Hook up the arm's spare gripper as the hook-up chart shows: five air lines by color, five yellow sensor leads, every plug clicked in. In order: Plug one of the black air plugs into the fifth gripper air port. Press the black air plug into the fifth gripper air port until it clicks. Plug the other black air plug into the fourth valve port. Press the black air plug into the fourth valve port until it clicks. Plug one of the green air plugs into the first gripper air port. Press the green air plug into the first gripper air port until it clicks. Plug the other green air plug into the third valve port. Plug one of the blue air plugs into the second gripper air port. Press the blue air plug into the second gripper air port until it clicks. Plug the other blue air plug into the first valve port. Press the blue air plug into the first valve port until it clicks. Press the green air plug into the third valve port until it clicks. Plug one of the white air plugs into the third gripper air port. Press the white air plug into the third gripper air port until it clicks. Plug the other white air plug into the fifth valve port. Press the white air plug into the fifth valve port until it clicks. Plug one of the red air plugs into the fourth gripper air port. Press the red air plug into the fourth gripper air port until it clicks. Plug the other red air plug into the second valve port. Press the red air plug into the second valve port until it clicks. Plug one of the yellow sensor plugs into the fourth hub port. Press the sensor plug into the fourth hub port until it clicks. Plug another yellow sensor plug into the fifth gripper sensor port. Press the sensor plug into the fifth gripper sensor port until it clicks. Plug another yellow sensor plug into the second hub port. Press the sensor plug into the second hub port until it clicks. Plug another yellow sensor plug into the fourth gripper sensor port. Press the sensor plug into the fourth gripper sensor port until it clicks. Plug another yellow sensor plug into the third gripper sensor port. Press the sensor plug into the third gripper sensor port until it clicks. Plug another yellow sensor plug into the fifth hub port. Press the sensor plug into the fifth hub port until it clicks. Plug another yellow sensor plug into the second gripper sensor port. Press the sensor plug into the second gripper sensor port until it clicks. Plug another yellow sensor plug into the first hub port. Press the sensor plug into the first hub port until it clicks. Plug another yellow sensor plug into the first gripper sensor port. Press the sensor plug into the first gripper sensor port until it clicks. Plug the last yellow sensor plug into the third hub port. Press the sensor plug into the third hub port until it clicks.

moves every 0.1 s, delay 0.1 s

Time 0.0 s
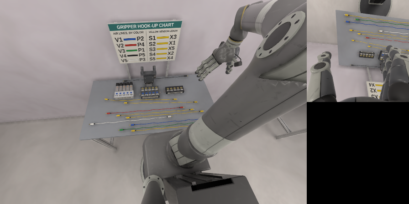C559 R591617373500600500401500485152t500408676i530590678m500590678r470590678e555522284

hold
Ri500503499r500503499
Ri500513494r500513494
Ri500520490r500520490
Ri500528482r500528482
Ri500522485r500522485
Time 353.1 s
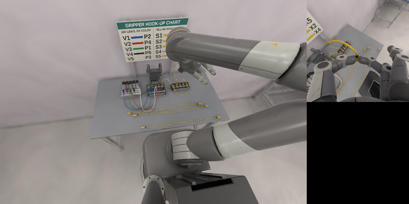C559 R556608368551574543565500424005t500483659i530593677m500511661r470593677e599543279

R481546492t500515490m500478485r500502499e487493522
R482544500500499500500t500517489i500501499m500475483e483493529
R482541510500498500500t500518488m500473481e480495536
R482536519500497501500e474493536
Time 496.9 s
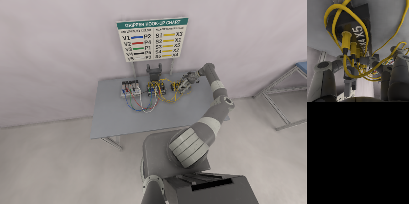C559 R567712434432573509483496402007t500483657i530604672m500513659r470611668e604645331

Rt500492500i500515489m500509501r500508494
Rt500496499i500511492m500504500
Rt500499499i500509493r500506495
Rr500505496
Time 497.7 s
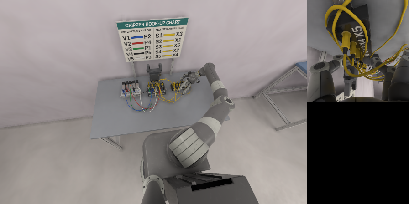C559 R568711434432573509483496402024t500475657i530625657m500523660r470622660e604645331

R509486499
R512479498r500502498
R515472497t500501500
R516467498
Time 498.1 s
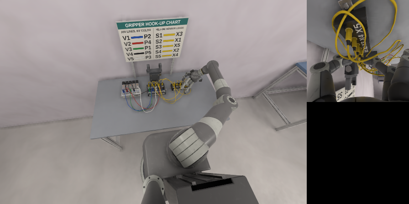C559 R572704433432573509483496402025t500475658i530625657m500523660r470623659e606641330

R516462498r500503497e505488499
R514459496e505491499
R514462490499499499500e509486492
R516466483500498497500
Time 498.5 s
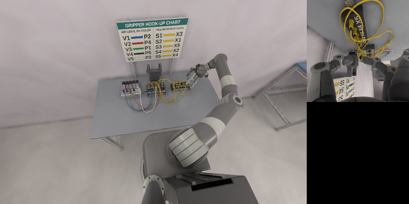C559 R579687432433573509483496402024t500476658i530625657m500523660r470622659e609635329

R519474474500498496500
R522483467500497495500
R523489461500497494500e522491466
R524493457499496493500e520493462
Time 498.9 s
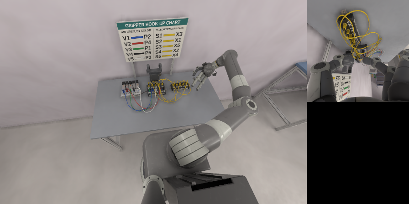C559 R588677419438578508486498401024t500476658i530625657m500523660r470622659e618628318

R524494454499496492500e518494463
R524494455499496492500
R524495455500496493500
R525495455500496493500e512491461
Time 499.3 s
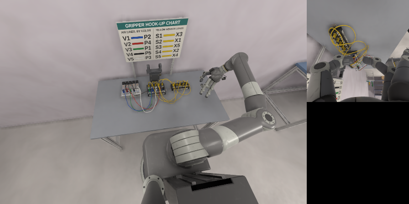C559 R600675399448585505490500400024t500476658i530625657m500523660r470622659e626626300

R525494455499496492500e509492462
R524494456499496492500
R521495461499496494500
R518497467499497495500e503493473
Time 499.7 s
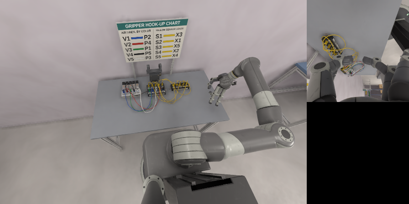C559 R611673380459591503495502400024t500476658i530625657m500523660r470622659e631622282

R513498477499498496500
R508499486499498498500
R503499494499499499500
hold
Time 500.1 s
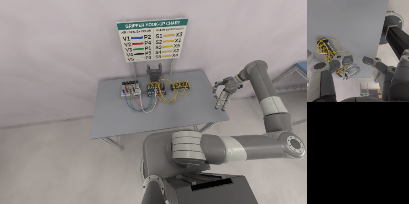C559 R616672371463593502498502400024t500476658i530625657m500523660r470622659e632620272

hold
hold
hold
hold
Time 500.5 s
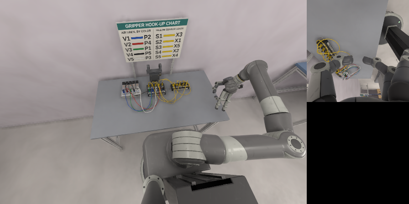C559 R616672371463593502498501400024t500476658i530625657m500523660r470622659e632619272

hold
hold
hold
hold
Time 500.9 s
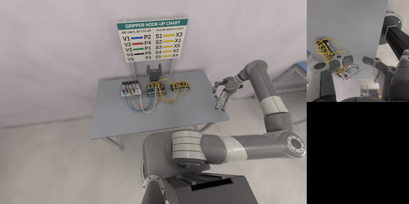C559 R616672371463593502498501400024t500476658i530625657m500523660r470622659e632619272

hold
hold
hold
hold
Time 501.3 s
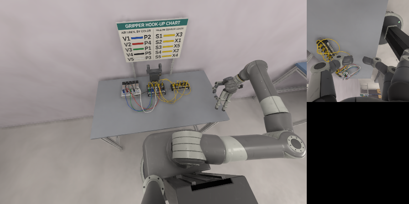C559 R616672371463593502498501400024t500476658i530625657m500523660r470622659e632619272

done
